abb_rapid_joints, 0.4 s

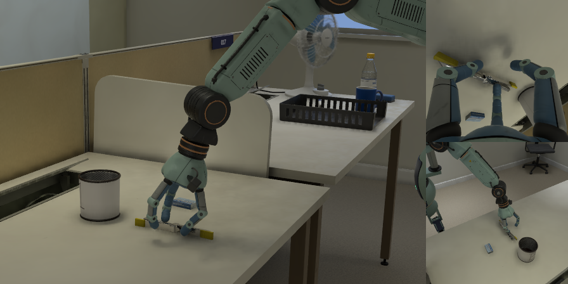R joints -41 61 72 -17 26 47, 505 444 28, 25 15 -96, 96 11 27, 55, tips 0 -36 147, 30 18 146, -31 18 147. Torso joints 291. Camera -117 1604 511, 40 -89 -23, -91 -42 2
MoveAbsJ [-40.7,61.3,72.0,-17.0,25.5,46.7], vmax, fine, tool0;
g_MoveTo 55.3;
Set_thumb [0.0,-36.3,146.6];
Set_index [30.5,17.7,146.1];
Set_middle [-30.7,17.8,146.5];
Set_torso [290.5];

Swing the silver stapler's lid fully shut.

MoveAbsJ [-40.4,61.7,71.6,-14.9,25.7,41.6], vmax, fine, tool0;
g_MoveTo 55.7;
Set_thumb [0.0,-36.4,145.9];
Set_index [30.8,17.8,146.2];
Set_middle [-31.6,17.8,147.6];
